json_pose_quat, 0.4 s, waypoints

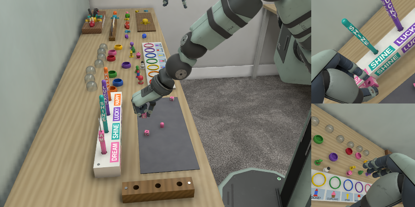R 546 -265 331, 0 0 -100, 97 -26 0, 81, tips 13 -10 103, 18 89 104, 3 90 105, -11 90 102. L 548 297 129, 4 -14 -99, -95 -31 0, 5, tips 13 -26 104, 13 -49 106, 5 -38 54, -8 -35 49. Base. Camera 361 940 600, 19 -82 -54, -98 -22 -1
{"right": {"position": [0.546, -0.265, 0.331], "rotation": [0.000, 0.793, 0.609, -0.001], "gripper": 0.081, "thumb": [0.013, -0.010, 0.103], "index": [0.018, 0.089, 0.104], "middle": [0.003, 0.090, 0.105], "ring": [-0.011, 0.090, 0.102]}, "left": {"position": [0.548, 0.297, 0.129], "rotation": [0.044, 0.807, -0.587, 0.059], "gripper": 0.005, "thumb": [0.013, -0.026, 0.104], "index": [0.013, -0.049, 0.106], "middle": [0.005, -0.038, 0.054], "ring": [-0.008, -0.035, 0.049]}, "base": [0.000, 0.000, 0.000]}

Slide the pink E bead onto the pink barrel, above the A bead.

{"right": {"rotation": [0.001, 0.793, 0.609, -0.001]}, "left": {"position": [0.620, 0.370, 0.190], "rotation": [0.041, 0.815, -0.574, 0.062], "gripper": 0.000, "thumb": [0.013, -0.034, 0.102], "index": [0.014, -0.040, 0.103], "ring": [-0.008, -0.035, 0.048]}}
